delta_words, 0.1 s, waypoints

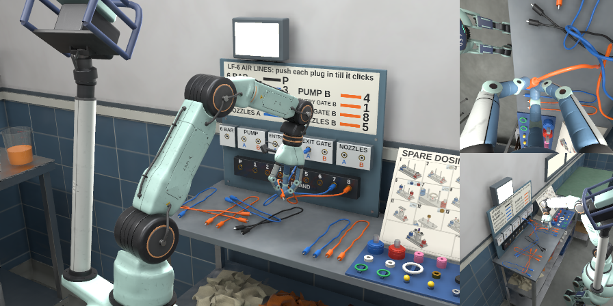R 145 657 1553, -15 98 -8, 87 17 46, 4, tips 0 -20 144, 2 3 146, -7 2 147. Base. Camera 1677, -1 32 95, 100 3 0

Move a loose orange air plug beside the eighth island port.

R right 13 up 15 away 18 tipaway 7 ccw 18 tipright 3 open 36t500529482i464477458m540479456 B500500500
